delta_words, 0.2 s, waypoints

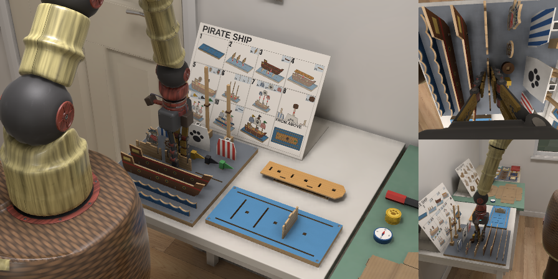R -106 1179 1518, 0 100 0, 51 0 86, 13. Base. Camera 1207, -1 59 81, 100 2 0

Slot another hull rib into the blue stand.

R right 0 tipaway 0 close 13 B500500500
